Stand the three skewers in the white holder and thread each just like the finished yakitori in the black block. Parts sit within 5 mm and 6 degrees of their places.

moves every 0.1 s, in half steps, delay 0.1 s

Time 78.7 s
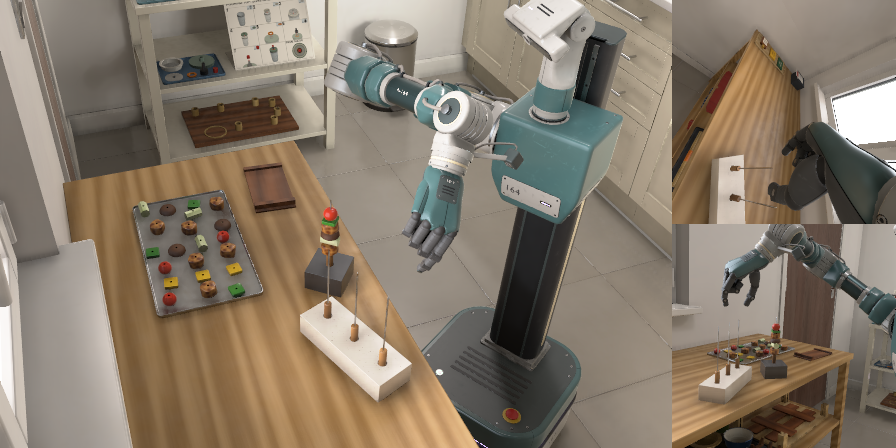C540 R538692469468595500497499400028t515517624i515576625m506544574r490540566l479539560e513663563

R423512580500516481500e461528592
R435514573499514483500e470528585
R449516565501512485500e477528575
R461514554500510487500e484526562
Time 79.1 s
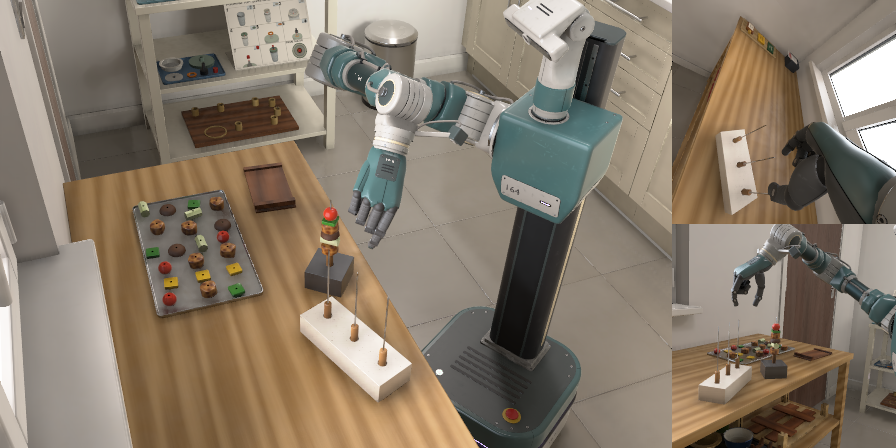C540 R521695486482598501486499401028t515517624i515576625m506544574r490540566l479539560e505668583

R471510543499506489500e487522551
R481508532501504492500e492516537
R489506520499504496500
hold
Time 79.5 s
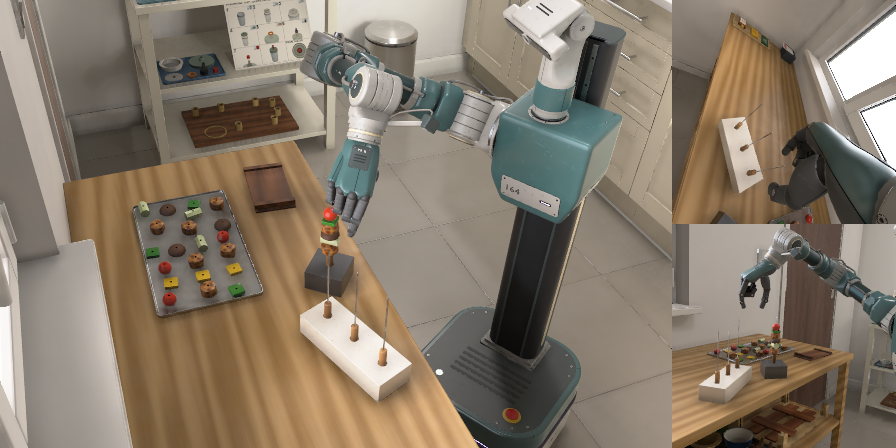C540 R514697495490600502481500402028t515517624i515576625m506544574r490540566l479539560e502672594

hold
R504498499
hold
hold
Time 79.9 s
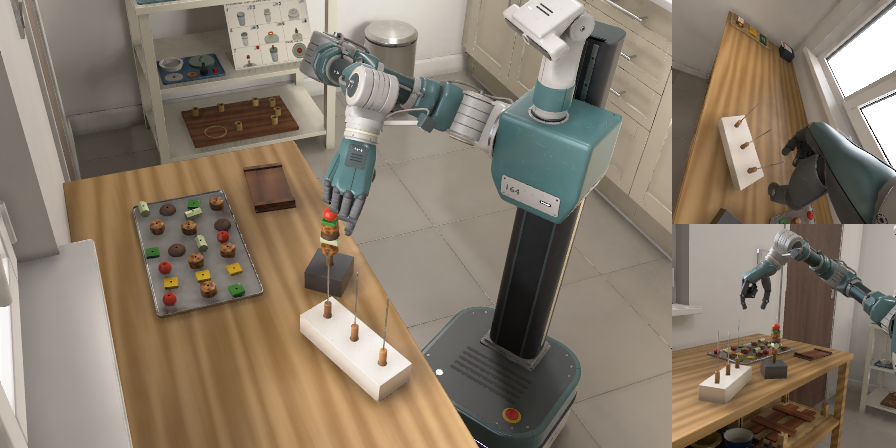C540 R514698496491600501479500402028t515517624i515576625m506544574r490540566l479539560e502673595

hold
hold
R504498499
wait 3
R492504506501502498500t500501500i500499500
R476508509499504496500
R452516518499510491500
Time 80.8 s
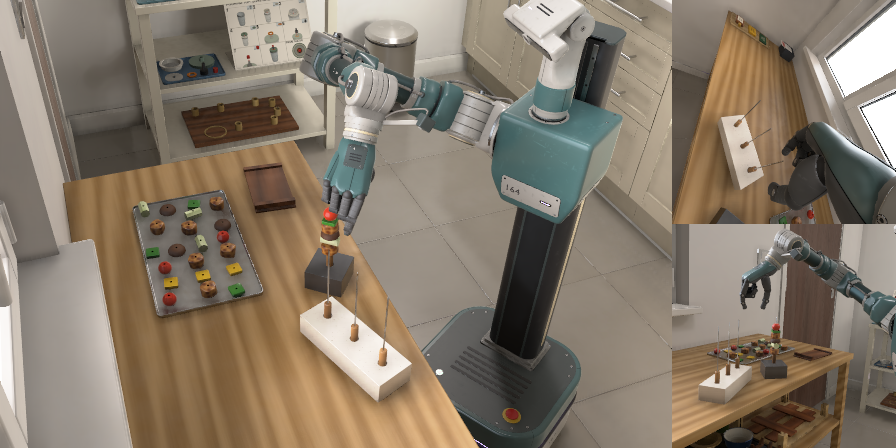C540 R512698497492600502479500402028t515517624i515576625m506544574r490540566l479539560e502673595

R434522522497514489500
R417534527496518486500
R410544529495520484500e492538542
R408552530493524483500
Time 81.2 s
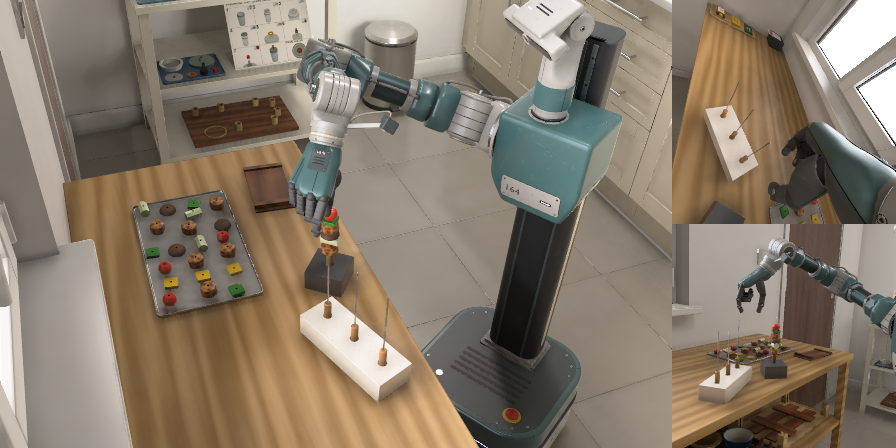C540 R498704501501600500469500405027t515518624i515576625m506544574r490540566l479539560e500679601

R413558528492524485500
R415564526492524485500
R418568525492526487500
R417568527492526487500
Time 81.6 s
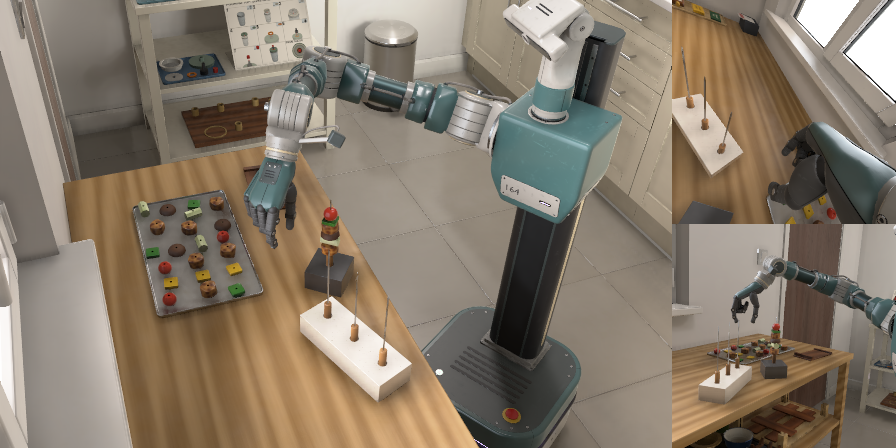C540 R479716506513599493453500412027t515518624i515576625m506544574r490540566l479539560e499688609

R417568527492526487500
R417566527489526488500e499524515
R420568526489524488500
R422566525489524488500
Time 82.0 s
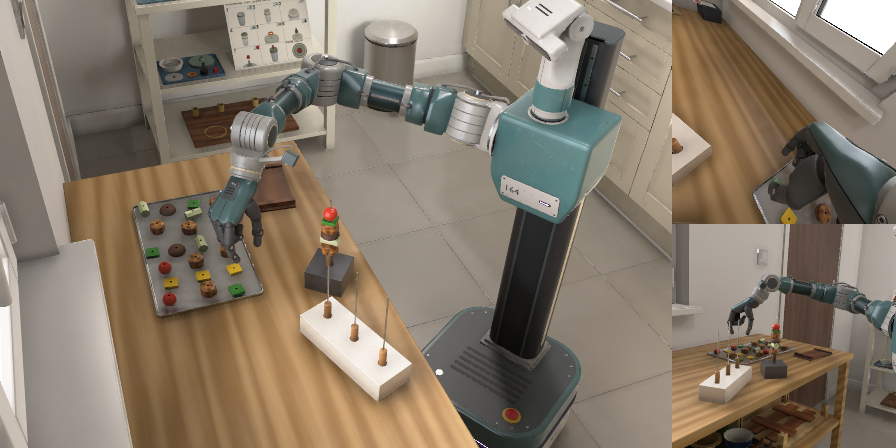C540 R461731511520597484437500422027t515518624i515576625m506544574r490540566l479539560e498694613

R425566523489524490500
R439558520490520492500
R457550515493514496500
R478536509497508497500
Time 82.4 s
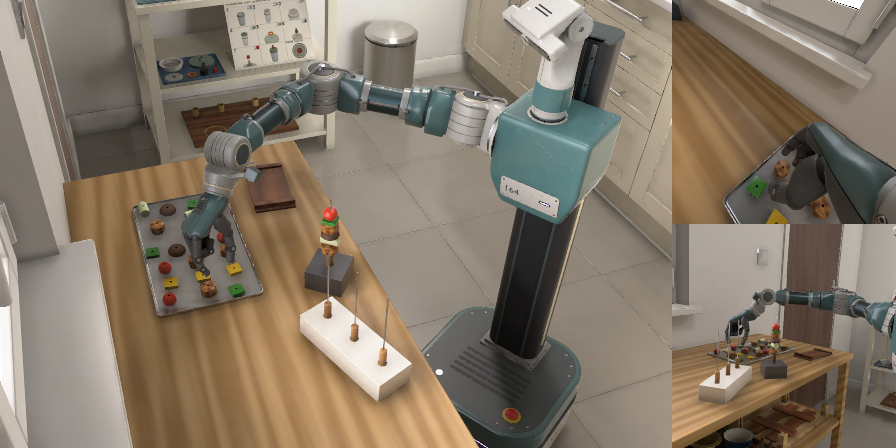C540 R447743515525593473426500433027t515518624i515576625m506544574r490540566l479539560e498700614

R492522504
R499508502
hold
hold
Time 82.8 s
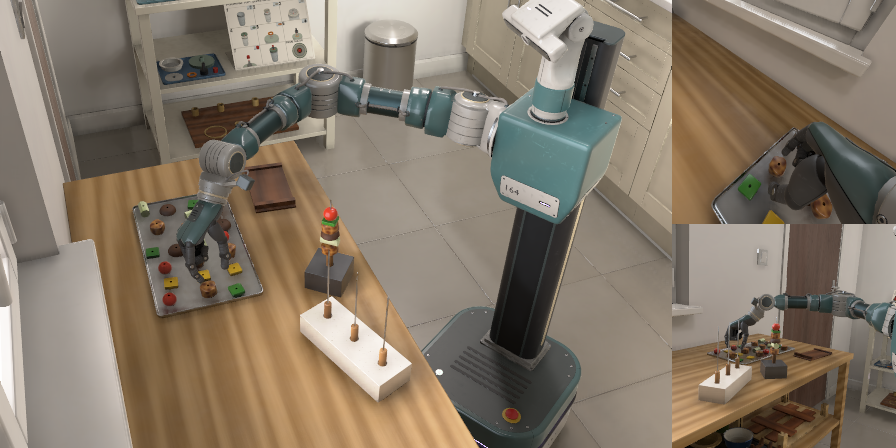C540 R444748516525593472425501434027t515518624i515576625m506544574r490540566l479539560e498702613

hold
R499504496
R495512490
R492526485
R491534484
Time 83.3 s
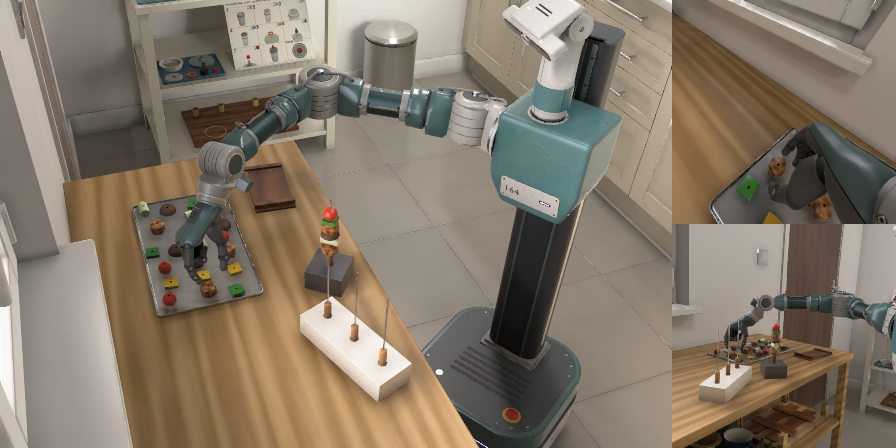C540 R443749515525593472425501434027t515518624i515576625m506544574r490540566l479539560e497702612

R494538487
R497532495e498506487
R503520499
R504510501
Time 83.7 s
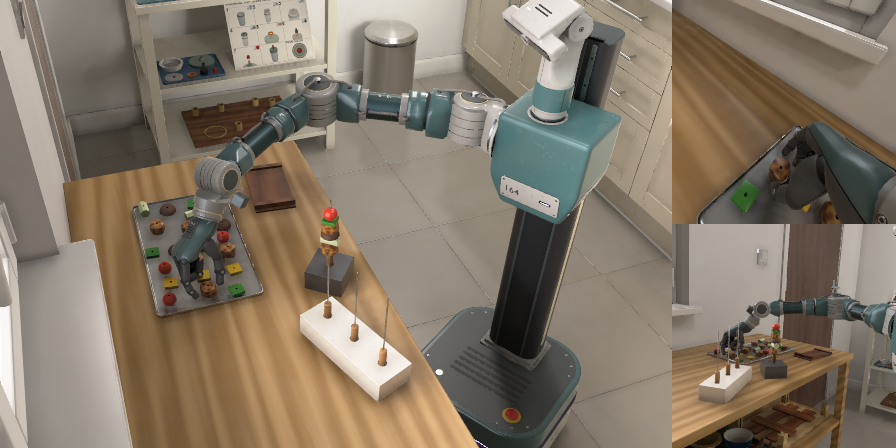C540 R441757513525593472425501434027t515518624i515576625m506544574r490540566l479539560e496704608

hold
R504506501500500500500
Ri500501501
hold
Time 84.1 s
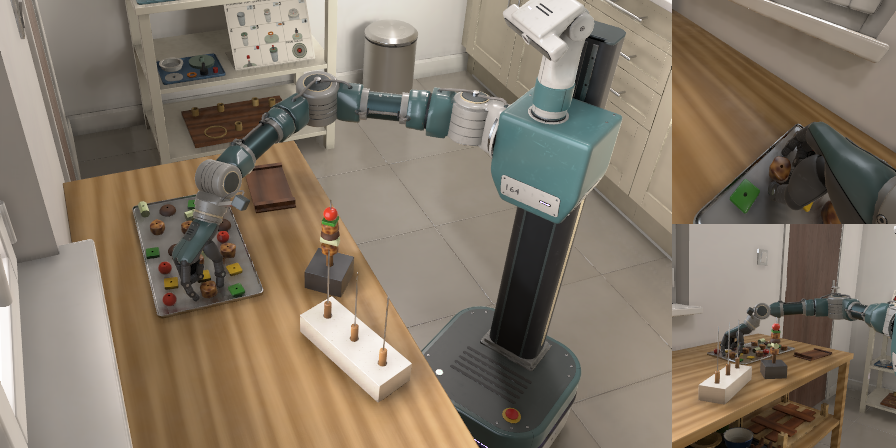C540 R441757513524593471424499435027t515518624i515575625m506544574r490540566l479539560e496704608

hold
hold
hold
R506500502t500503500i499497500
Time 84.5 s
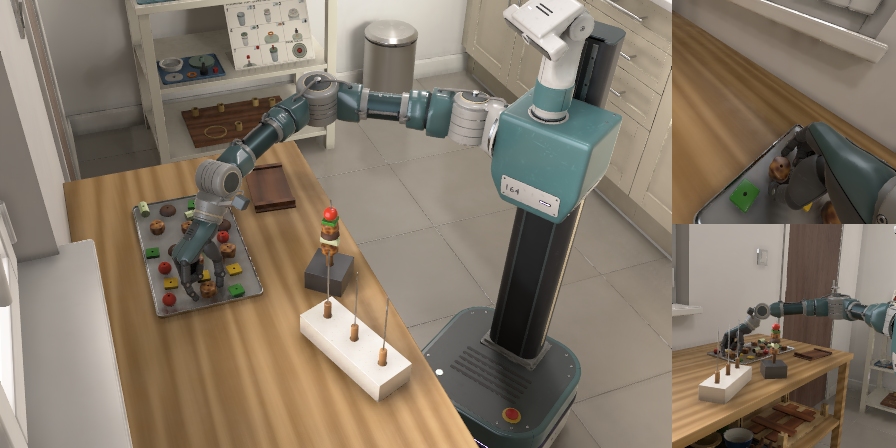C540 R441757513524593471424499435027t515518624i515575626m506544574r490540566l479539560e496704608

R507496504t500505500i499494500
R507494504
Rt500504500i500493499
R504496499t500504500i501493500
